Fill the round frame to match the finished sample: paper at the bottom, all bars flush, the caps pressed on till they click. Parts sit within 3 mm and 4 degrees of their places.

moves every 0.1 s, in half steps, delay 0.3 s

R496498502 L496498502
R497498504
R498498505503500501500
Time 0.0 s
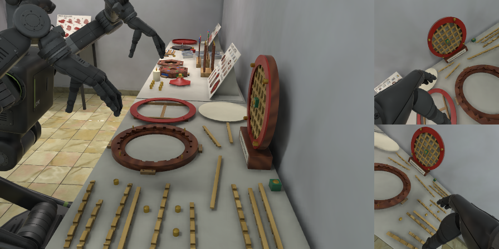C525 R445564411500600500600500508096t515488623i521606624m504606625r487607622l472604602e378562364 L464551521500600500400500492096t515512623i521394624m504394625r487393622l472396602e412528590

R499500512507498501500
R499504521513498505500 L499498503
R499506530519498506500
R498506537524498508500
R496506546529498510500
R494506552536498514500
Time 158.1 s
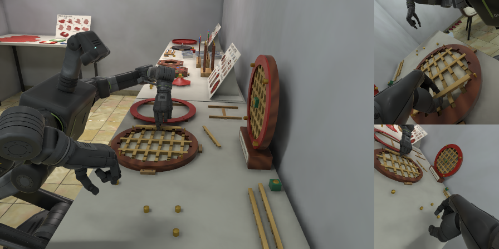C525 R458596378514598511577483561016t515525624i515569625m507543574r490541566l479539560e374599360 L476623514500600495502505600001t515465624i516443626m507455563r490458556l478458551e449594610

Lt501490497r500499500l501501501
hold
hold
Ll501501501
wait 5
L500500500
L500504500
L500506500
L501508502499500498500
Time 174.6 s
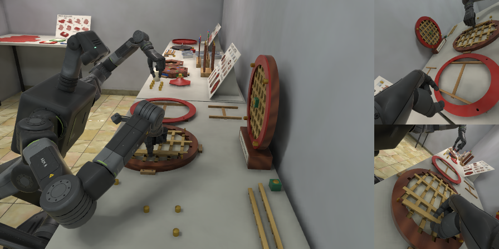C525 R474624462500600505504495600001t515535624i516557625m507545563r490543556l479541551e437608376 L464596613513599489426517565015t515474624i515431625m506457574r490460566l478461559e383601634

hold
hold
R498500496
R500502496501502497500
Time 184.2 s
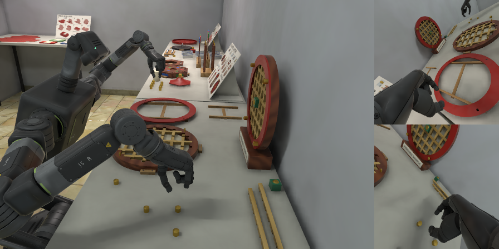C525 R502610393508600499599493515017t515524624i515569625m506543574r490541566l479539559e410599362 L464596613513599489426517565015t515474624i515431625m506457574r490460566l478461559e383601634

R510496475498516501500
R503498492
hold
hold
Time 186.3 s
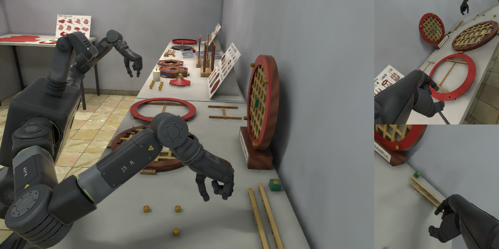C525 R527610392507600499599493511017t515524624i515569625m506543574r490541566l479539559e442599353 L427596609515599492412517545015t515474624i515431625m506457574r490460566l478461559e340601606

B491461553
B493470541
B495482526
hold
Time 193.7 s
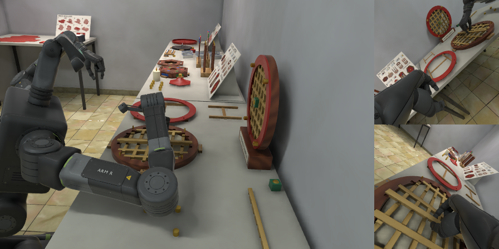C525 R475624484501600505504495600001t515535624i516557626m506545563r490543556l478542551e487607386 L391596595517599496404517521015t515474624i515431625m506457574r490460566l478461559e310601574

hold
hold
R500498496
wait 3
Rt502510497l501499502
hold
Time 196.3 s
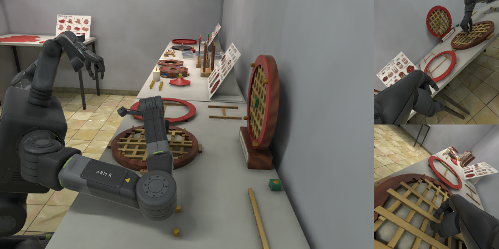C525 R475626482502600505504494600001t516535624i516557626m506545563r490543556l479540553e487608384 L391596595517599496404517521015t515474624i515431625m506457574r490460566l478461559e310601574

R501500502
R503500501
R504500498
R501500497
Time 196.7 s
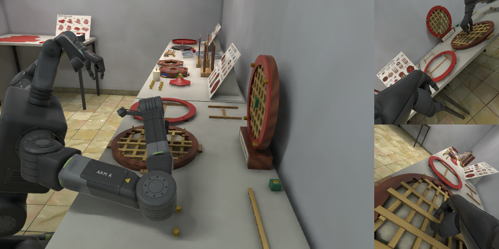C525 R474627483502600505504495600001t516534624i516557625m506545563r490543556l479540553e487608384 L391596595517599496404517521015t515474624i515431625m506457574r490460566l478461559e310601574

R498500496
R498502496
R498504496
R499506498
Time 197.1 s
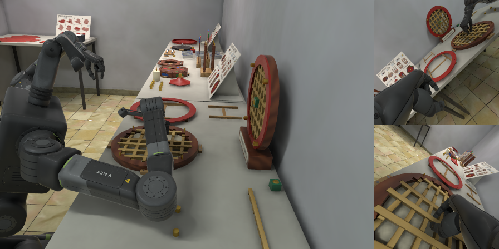C525 R475627483502600505504494600001t516534624i516556625m506545563r490543556l479540553e487608384 L391596595517599496404517521015t515474624i515431625m506457574r490460566l478461559e310601574

hold
hold
hold
Rt501505499i501495499
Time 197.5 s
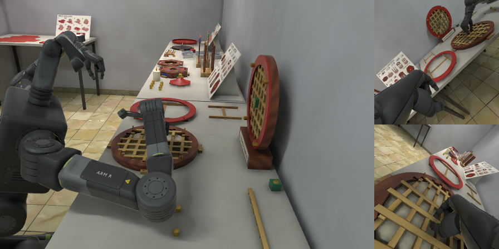C525 R475628483502600506504494600001t516534624i516556625m506545563r490543556l479540553e487609384 L391596595517599496404517521015t515474624i515431625m506457574r490460566l478461559e310601574

Rt501500500i500499500
Rt500499500i500501500
Rt500498500i500502500
Rt500498500i500502500
Rt500497500i500503500
Rt500490500i499509500m500500502r500498503l500500502
Rt499488500i499510500m500499507r500499503l500500503
Rt499488500m500500505r500498506l500499503
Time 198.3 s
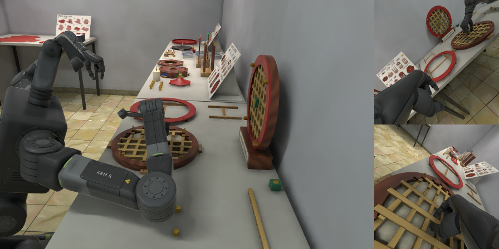C525 R475628483502600505504495600004t516532624i516559626m506545563r490543556l479540553e487609384 L391596595517599496404517521015t515474624i515431625m506457574r490460566l478461559e310601574

Rt499491500m500500503r500499503l500500502
Rt499493500m500499504l500500502
Rr500500502
Rt500497500m500500505l500500502
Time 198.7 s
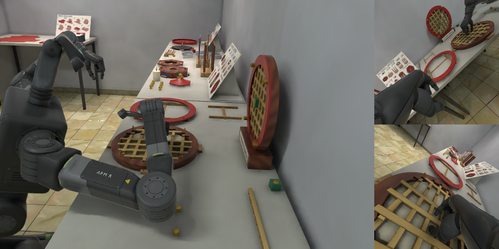C525 R475628483502600505504495600019t515523624i515569626m507544569r490541561l479539556e487609384 L391596595517599496404517521015t515474624i515431625m506457574r490460566l478461559e310601574

Rt500498501m500500502r500500502
R498498496t500499501m500501502r500500502l501500502
R498496496t500500501r500500502
R498482496
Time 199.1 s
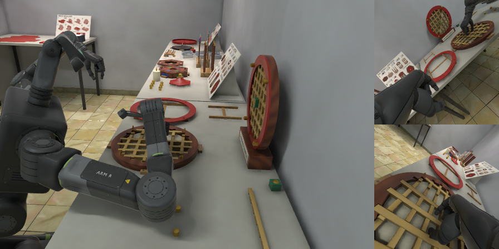C525 R475628483502600505504495600022t515520624i515569626m507543573r490541563l478539558e487609384 L391596595517599496404517521015t515474624i515431625m506457574r490460566l478461559e310601574

R501458497t500501500r500499501
R511432486500506500500t501503500r500499501e503460501
R527416464500516500500t501504500
R550428438500530500500t500504500
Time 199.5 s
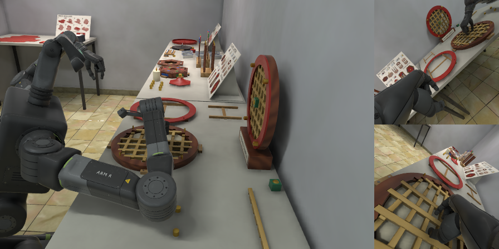C525 R475625482502600505504495600022t515520625i515569626m507544574r490541565l479539560e487608384 L392596595517599496404517521015t515474624i515431625m506457574r490460566l478461559e310601574

R566458416500540500500
R578486406500546500500
R583498401500548500500
R583500401500548500500
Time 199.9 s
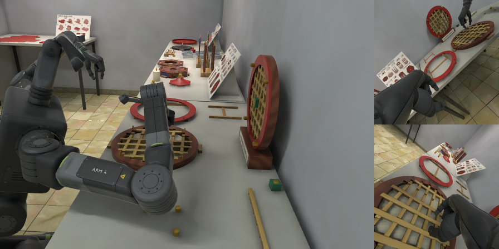C525 R483612473502600505520495598017t515524625i515569626m507544574r490540566l479539560e485601377 L391596595517599496404517521015t515474624i515431625m506457574r490460566l478461559e310601574

R582498399500548500500
R580498400500548500500e456494437
R582498399500548500500e457492445
R583498401500548500500
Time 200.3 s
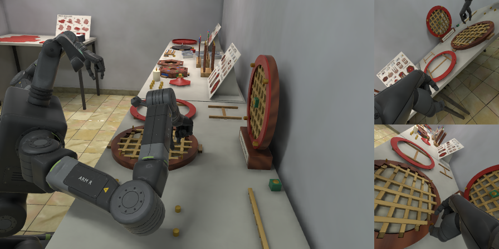C525 R499612455503600504550494586017t515525625i515569626m507544574r490540566l479539560e477601362 L391596595517599496404517521015t515474624i515431625m506457574r490460566l478461559e310601574

R583498401500548500500
R581500402500548500500
R581498402499548498500
R581498402499548498500
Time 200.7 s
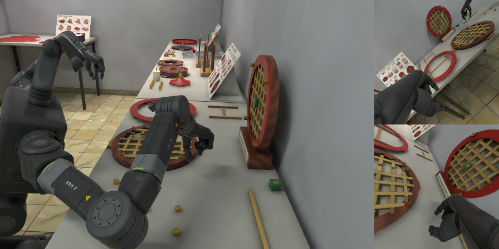C525 R518612434504600503577495563017t515525625i515569626m507544574r490540566l479539560e469600353 L391596595517599496404517521015t515474624i515431625m506457574r490460566l478461559e310601574

R580498400500548500500
R581498402500548500500
R581498402500548500500
R582504404499548498500e508496507
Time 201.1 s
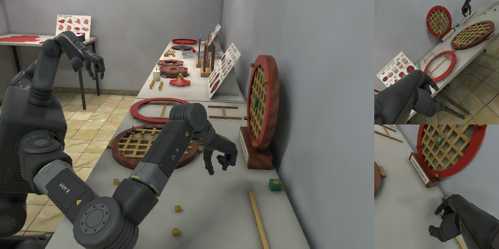C525 R532612417505600502592495539017t515525625i515569626m507544574r490540566l479539560e466600349 L392596595517599496404517521015t515474624i515431625m506457574r490460566l478461559e310601574

R578516406499546498500e508496507
R563532424499538498500
R539550452499524498500
R517552480499510498500
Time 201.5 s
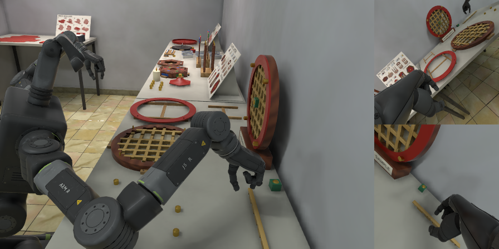C525 R550614397505600501600495505017t515525625i515569626m507544574r490540566l479539560e467600350 L392596595517599496404517521015t515474624i515431625m506457574r490460566l478461559e310601574

R505536493
R500514500
R498504501
hold
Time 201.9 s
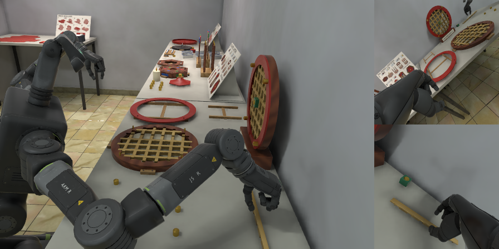C525 R554623393505600500600495498017t515525625i515569626m507544574r490540566l479539560e466602349 L392596595517599496404517521015t515474624i515431625m506457574r490460566l478461559e310601574

hold
hold
hold
hold
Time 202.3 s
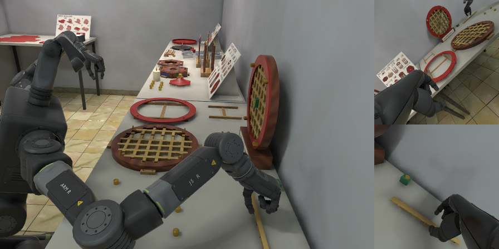C525 R553623393506600500600494498017t515525625i515569626m507544574r490540566l479539560e466602349 L392596595517599496404517521015t515474624i515431625m506457574r490460566l478461559e310601574

hold
R498498501
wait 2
R497498499
hold
R497500499500502500500t500503500i500496500
R497512499t500505500i500493500
R496526500t500505500
R496532497t500505500i500493500
R496528497t500505500i501493500
R497516499t500505500i501493500
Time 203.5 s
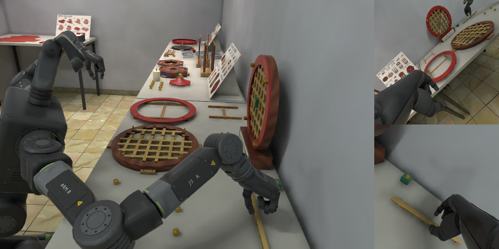C525 R553626393505600500600495497010t515529625i515564626m507544574r490540566l479539560e465602348 L392596595517599496404517521015t515474624i515431625m506457574r490460566l478461559e310601574

R498508501t500505500i501493500
Rt500501499i500497499
Rt501505498i501493497m500500499
Rt501509497i502489495m500500497r500500497l500500497
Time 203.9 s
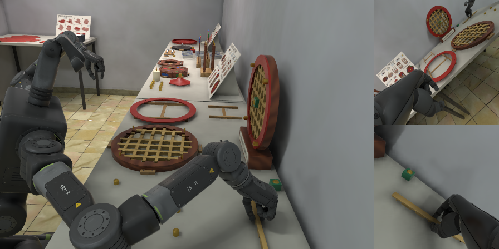C525 R553630393506600500600494497003t515533625i516558627m507544574r490540566l479539560e464603347 L392596595517599496404517521015t515474624i515431625m506457574r490460566l478461559e310601574

Rt501512496i502490495
Rt501512497i502490496m500500497r500500497l501500497
Rm500500497r500500497l501501497
Rm500500497
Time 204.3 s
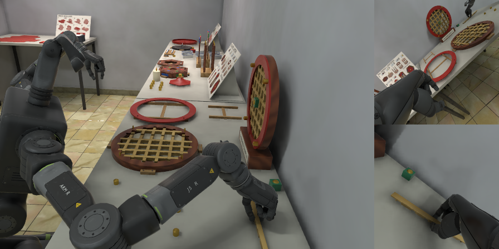C525 R553630393505600500600495497002t515533624i516556625m507544572r490540563l479539557e464603347 L392596595517599496404517521015t515474624i515431625m506457574r490460566l478461559e310601574

R499484498i501489496m500500497r500500497l500500498
R499458498m500500497r500500497l500500498
R492426511500496500500
R480404528500490500500m500500497r499501498l500501498
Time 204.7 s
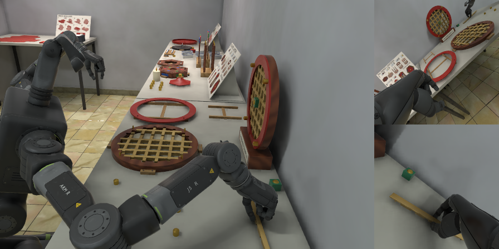C525 R553630393505600500600495497001t515534624i516556626m507544568r491540560l479540555e464603348 L392596595517599496404517521015t515474624i515431625m506457574r490460566l478461559e310601574

R462412554500478500500
R442446582500466500500m500500497r500501499e509486509
R430480602500458500500m500501498r500501499l500501499
R425494610500456500500
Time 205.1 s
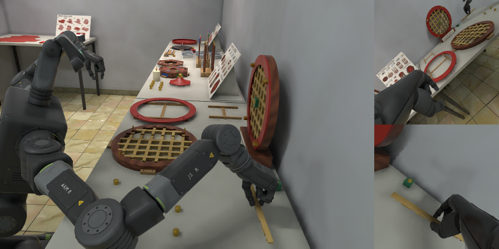C525 R548613400505600501600495506001t515534624i516556626m507544565r490541558l479541552e467601351 L392596595517599496404517521015t515474624i515431625m506457574r490460566l478461559e310601574

R425498610501456502500
R425498610501456502500m500500499r500501499
R423498611501456502500
R423498611500456500500e526496530
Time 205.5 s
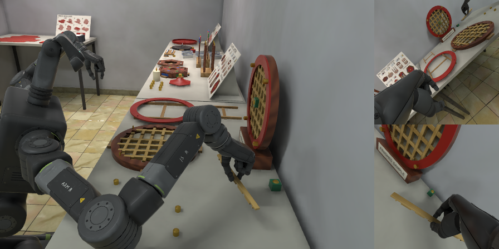C525 R534612421505600502594495534002t515534624i516556626m507545563r490541557l478542551e469600352 L392596595517599496404517521015t515474624i515431625m506457574r490460566l478461559e310601574

R425498610500454500500e531500536
R425496610503454501500e535500545
R424500609501456502500e539502557
R426496608501456502500e539500561
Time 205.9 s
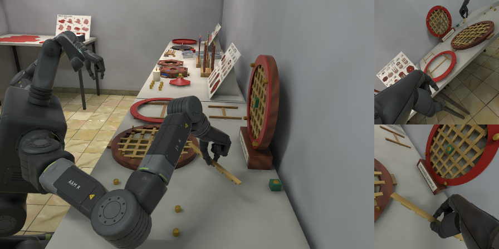C525 R521612439505600502582495557002t515534624i516556626m507545563r490542556l478542551e474600358 L391596595517599496404517521015t515474624i515431625m506457574r490460566l478461559e310601574

R424496609500456500500e540500567
R424500609503456501500e540502576
R425500610502456499500e539502583
R425498610503454501500e535500590
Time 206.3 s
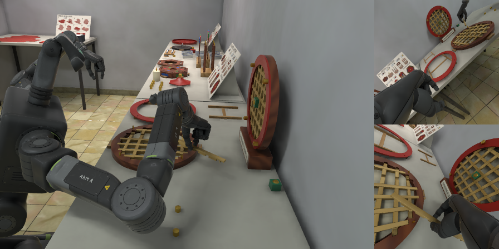C525 R506612460503600504562495579002t515534624i516556626m507545562r490542556l478542551e481600369 L391596595517599496404517521015t515474624i515431625m506457574r490460566l478461559e310601574

R427496610500454500500
R425496610501456502500
R426504608502458499500
R428516602503458501500
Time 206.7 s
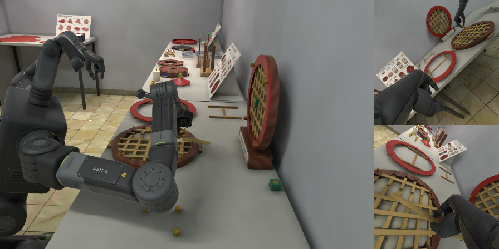C525 R490612484502600504532495595002t515534624i516556626m507545562r490542556l478542551e488600386 L391596595517599496404517521015t515474624i515431625m506457574r490460566l478461559e310601574

R442534582502464499500
R463550552501478502500
R484552521502490499500e500528513
R494538505e499518498
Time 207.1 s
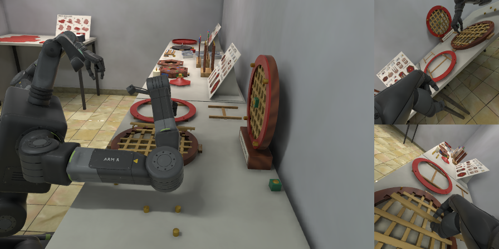C525 R478615501500600505509495600002t515534624i516556626m507545562r490542556l478542551e490602406 L391596595517599496404517521015t515474624i515431625m506457574r490460566l478461559e310601574

R499518498502500499500
hold
hold
hold
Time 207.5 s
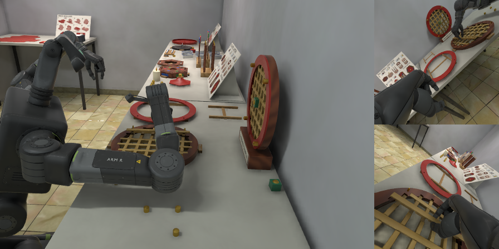C525 R476623505500600505504495600002t515534624i516556626m507545562r490542556l478542551e490606407 L392596595517599496404517521015t515474624i515431625m506457574r490460566l478461559e310601574

hold
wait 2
R500498496
hold
hold
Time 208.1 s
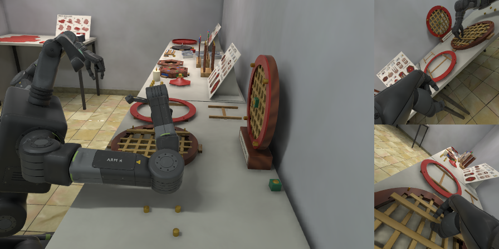C525 R476623505500600505504495600002t515534624i516556626m507545562r490542556l478542551e490606407 L391596595517599496404517521015t515474624i515431625m506457574r490460566l478461559e310601574

hold
Rt502511497r499501500l501499501
hold
hold
Rl501499501
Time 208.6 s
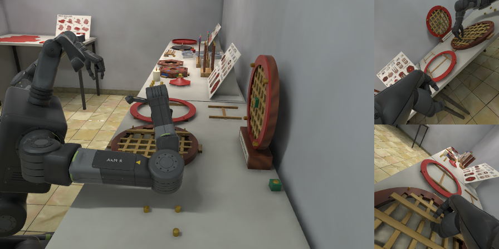C525 R476623504500600505504495600002t515534624i516556626m507545562r490542556l478541551e490606406 L391596595517599496404517521015t515474624i515431625m506457574r490460566l478461559e310601574

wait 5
R498500496
R495502494
R495504494499502498500
R496506495
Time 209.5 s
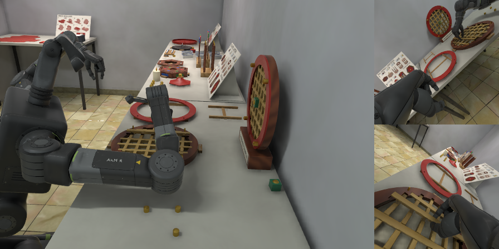C525 R476624504500600505504495600002t515534624i516556626m507545562r490543557l479540553e490606406 L391596595517599496404517521015t515474624i515431625m506457574r490460566l478461559e310601574

R498508496
R498508496
R498506496
R498504496
